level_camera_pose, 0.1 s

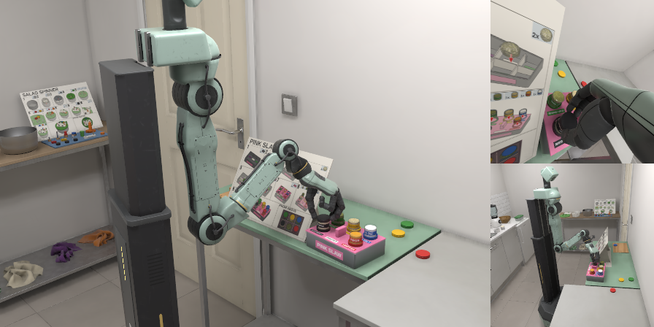R 231 776 1682, 0 100 0, 99 0 -12, 38, tips 18 27 149, 31 84 150, 8 84 150, -13 50 71. Base. Camera 891, -1 33 94, 100 4 0
R558694670500600500599500488038t500500500i500500500m500500500r500500500 B500500500

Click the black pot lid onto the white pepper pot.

R558695670500600500599500488023t501505499i499498499m500498499
